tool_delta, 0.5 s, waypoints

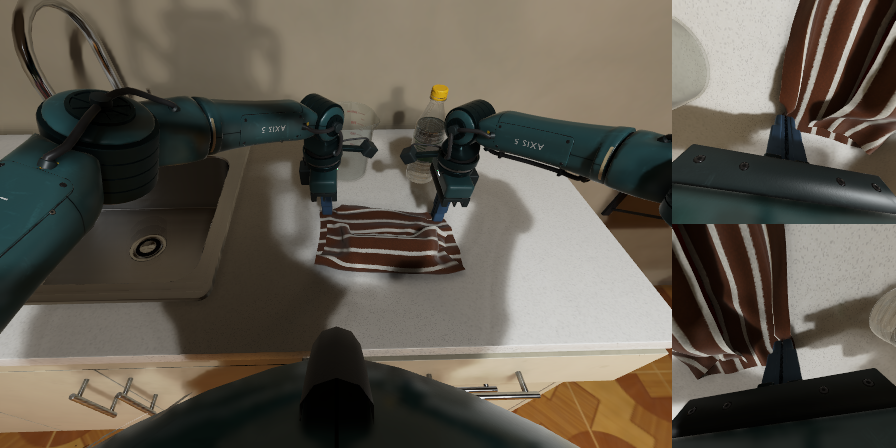R 212 480 461, -2 100 -2, 0 2 100, 1. L -18 473 474, 3 100 3, -1 3 -100, 2. Base. Head 0 48. Camera 1404, 0 74 67, 100 0 0

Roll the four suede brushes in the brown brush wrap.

R499498503500500500501 L500500500500500500501 B500500500 E500500
